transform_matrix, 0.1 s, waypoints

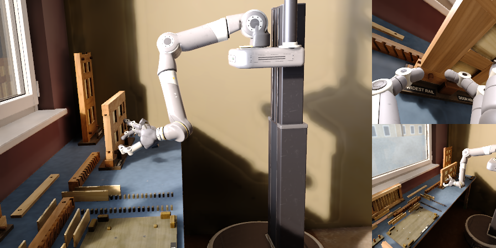R 671 90 113, 95 -23 -22, -11 -88 46, 39, tips 0 -31 166, 30 117 163, 0 31 168, -30 120 161. Base. Camera 424 1704 529, -2 -98 -21, -100 3 -4
matrix: 0.299 -0.108 0.948 0.671 0.412 -0.882 -0.230 0.090 0.861 0.459 -0.219 0.113; gripper: 0.039; thumb: 0.000 -0.031 0.166; index: 0.030 0.117 0.163; middle: 0.000 0.031 0.168; ring: -0.030 0.120 0.161
base: 0.000 0.000 0.000

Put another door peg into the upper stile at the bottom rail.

matrix: 0.301 -0.102 0.948 0.672 0.409 -0.884 -0.225 0.090 0.861 0.456 -0.225 0.112; gripper: 0.152; thumb: 0.000 -0.090 0.177; index: 0.030 0.095 0.176; middle: 0.000 0.090 0.178; ring: -0.030 0.091 0.178
base: 0.001 0.000 0.000
